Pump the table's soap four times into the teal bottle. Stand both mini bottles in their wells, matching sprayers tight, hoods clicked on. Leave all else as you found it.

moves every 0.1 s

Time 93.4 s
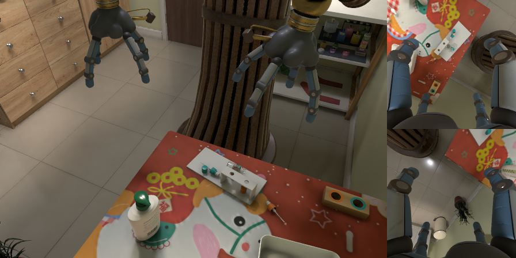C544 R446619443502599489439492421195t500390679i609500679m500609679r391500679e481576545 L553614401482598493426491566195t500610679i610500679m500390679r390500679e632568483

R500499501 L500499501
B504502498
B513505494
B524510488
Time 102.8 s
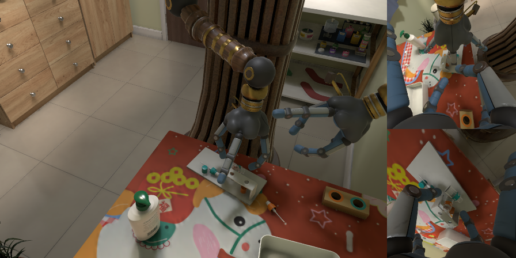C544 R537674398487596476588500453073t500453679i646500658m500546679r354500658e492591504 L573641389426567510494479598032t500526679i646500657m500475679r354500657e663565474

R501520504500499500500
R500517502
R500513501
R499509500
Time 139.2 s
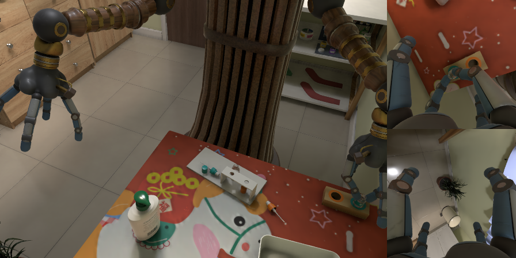C544 R393640398471587459407465491195t500390679i610500679m500609679r390500679e473592511 L620673365493592462401499516011t500515678i616500677m501484679r384500677e610588493

L501500501t500496498m499505497
Lt500501500m500499500
hold
L500500501t500502500m500498500
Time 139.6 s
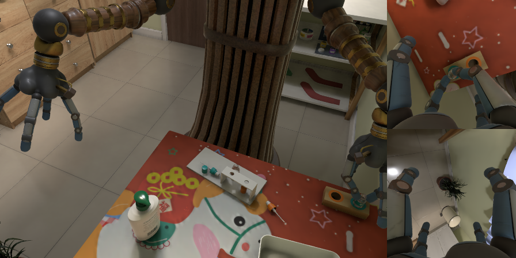C544 R393640398471587459407465491195t500390679i610500679m500609679r390500679e473592511 L620673365493592462401499516014t500516679i616500677m501483679r384500677e610588493

Lt500502500m500498500
Lt500503500m500497500
Lt500509500i514500493m500492500r486500493
Li520500489m499492500r480500489
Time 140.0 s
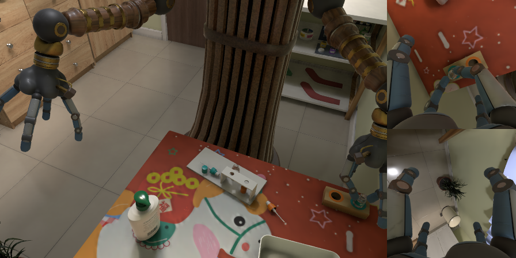C544 R393640398471587459407465491195t500390679i610500679m500609679r390500679e473592511 L620673365493592462401499516025t500522679i623500674m501478679r377500674e610588493

Li523500485r477500485
Lt500503500i515500489r485500489
Li511500491r489500491
Li507500495r493500495
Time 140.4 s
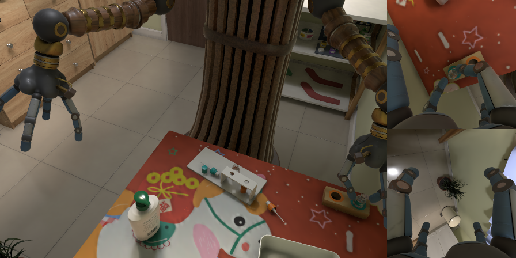C544 R393640398471587459407465491195t500390679i610500679m500609679r390500679e473592511 L620673365493592462401499516034t500527679i642500660m500473679r358500660e610588493

hold
Li502500498r498500498
hold
hold
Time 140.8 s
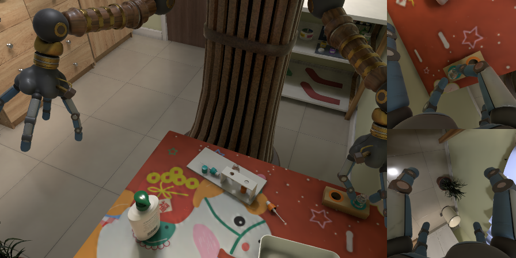C544 R393640398471587459407465491195t500390679i610500679m500609679r390500679e473592511 L620673365493592462401499516034t500527679i645500658m500473679r355500658e610588493

L499488501t500498500m500502499
L495478503500501500500t500498499i499500501m500505498r501500501
L484477508500504500500t500499501i501500500m500502500r499500500
L471481513500507500500t500499500i500500501m500503499r500500501
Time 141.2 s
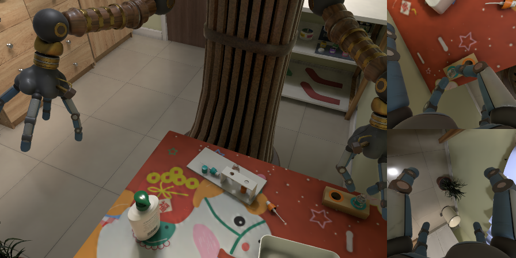C544 R393640398471587459407465491195t500390679i610500679m500609679r390500679e473592511 L615665367492592462402500520030t500525679i646500657m500476678r354500657e611587496

L458487517500509501500t500496498i496500504m500506497r504500504e511493516
L450492520500510501500t500499500i499500500m500499500r501500500e512492516
L447495522500510500500i501500499r499500499e509492515
L446495522500510501500m500496502e507493513
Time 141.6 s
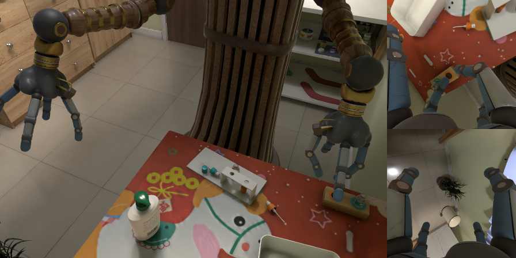C544 R393640398471587459407465491195t500390679i610500679m500609679r390500679e473592511 L593662376487592464406500534028t500524679i642500661m500476678r358500661e615584504

L446494522499510501500i505500496r495500496e507495510
L446494523499510501500e506496508
L447495523500510501500i502500498r498500498e504497505
L447495522500509501500e503498502
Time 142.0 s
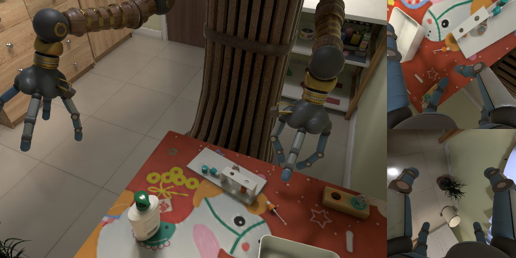C544 R393640398471587459407465491195t500390679i610500679m500609679r390500679e473592511 L569659386481592465412500547029t500524679i646500657m500476679r354500657e618582508

L449495521499509501500
L452495520499509501500
L458496518499508501500
L464496515499507501500
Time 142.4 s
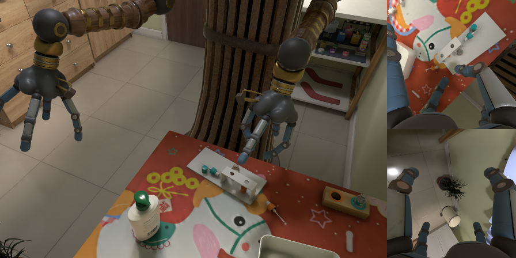C544 R393640398471587459407465491195t500390679i610500679m500609679r390500679e473592511 L548658395476591466418500558029t500524679i646500657m500476679r354500657e618581508

L471499512499506501500
L478503508500505501500
L487507504500503501500
L494509501
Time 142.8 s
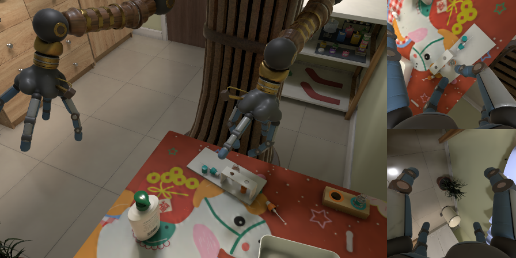C544 R393640398471587459407465491195t500390679i610500679m500609679r390500679e473592511 L540660398474591467422500562029t500524679i646500657m500476679r354500657e617582506

L499506500
hold
L501500501
hold
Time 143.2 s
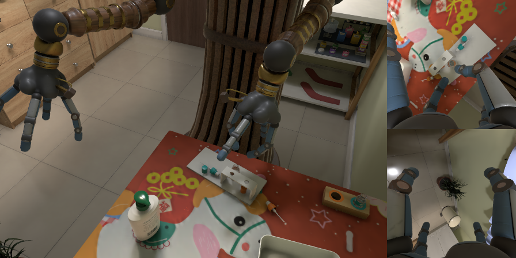C544 R393640398471587459407465491195t500390679i610500679m500609679r390500679e473592511 L540661398474591467422500563029t500524679i646500657m500476679r354500657e617583506

hold
hold
L496507494
L491515489e493508484
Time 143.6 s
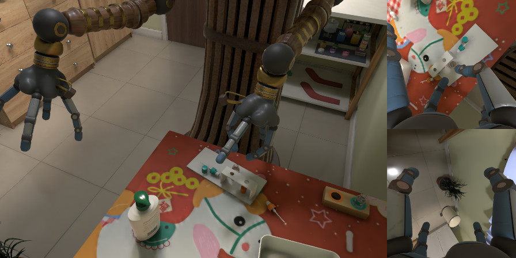C544 R393640398471587459407465491195t500390679i610500679m500609679r390500679e473592511 L538663396473591467422500562029t500524679i646500657m500476679r354500657e616583505

L490519488
L493520491
L496517495
L498512499
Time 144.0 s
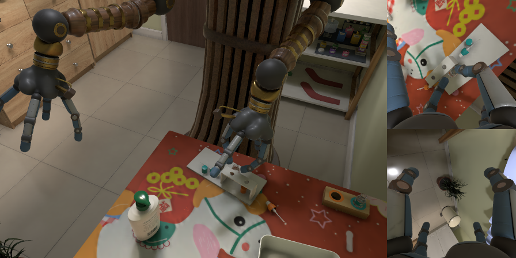C544 R393640398471587459407465491195t500390679i610500679m500609679r390500679e473592511 L535672392474591467422500563029t500524679i646500657m500476679r354500657e612586499

L499506500
hold
hold
Lt500497500m500502500
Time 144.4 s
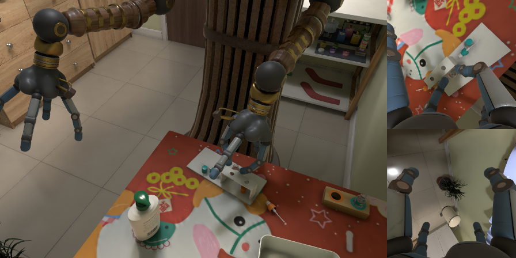C544 R393640398471587459407465491195t500390679i610500679m500609679r390500679e473592511 L535673392474591467422500563029t500524679i646500657m500476679r354500657e612586498

Lt500495500m500504500
Lt500495500
Lt500495500m500505500
Lt500495500m500505500
